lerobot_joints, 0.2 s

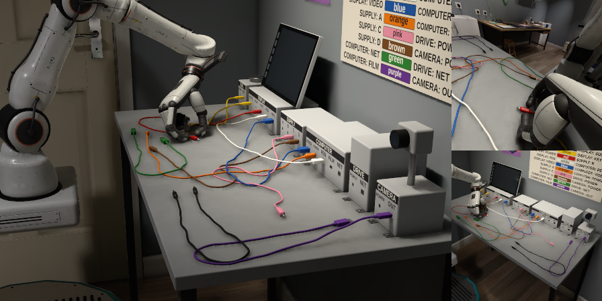R joints -18 22 97 -64 119 146, 515 3 798, 19 -37 -91, -90 -43 -2, 7, tips 25 46 154, 25 87 156, 9 62 106, -14 57 93, -31 55 85. Torso joints 290. Base. Camera 182 -1694 1327, 23 92 -31, 97 -25 -1
{"j1.pos": -18.4, "j2.pos": 21.6, "j3.pos": 97.5, "j4.pos": -64.5, "j5.pos": 119.3, "j6.pos": 146.0, "grip.pos": 5, "thumb_x.pos": 24.7, "thumb_y.pos": 46.0, "thumb_z.pos": 154.5, "index_x.pos": 25.0, "index_y.pos": 87.1, "index_z.pos": 156.1, "middle_x.pos": 9.3, "middle_y.pos": 62.1, "middle_z.pos": 105.7, "ring_x.pos": -14.1, "ring_y.pos": 57.1, "ring_z.pos": 93.4, "little_x.pos": -30.6, "little_y.pos": 55.3, "little_z.pos": 84.6, "t1.pos": 289.7, "forward.pos": 0.0, "left.pos": 0.0, "turn_left.pos": 0.0}

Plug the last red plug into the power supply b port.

{"j1.pos": -18.4, "j2.pos": 21.7, "j3.pos": 97.6, "j4.pos": -64.2, "j5.pos": 119.0, "j6.pos": 146.1, "grip.pos": 1, "thumb_x.pos": 24.7, "thumb_y.pos": 51.0, "thumb_z.pos": 154.5, "index_x.pos": 26.0, "index_y.pos": 83.1, "index_z.pos": 156.1, "middle_x.pos": 9.2, "middle_y.pos": 62.3, "middle_z.pos": 106.0, "ring_x.pos": -14.2, "ring_y.pos": 57.3, "ring_z.pos": 93.4, "little_x.pos": -30.2, "little_y.pos": 55.3, "little_z.pos": 84.6, "t1.pos": 289.5, "forward.pos": 0.2, "left.pos": 0.0, "turn_left.pos": 0.0}
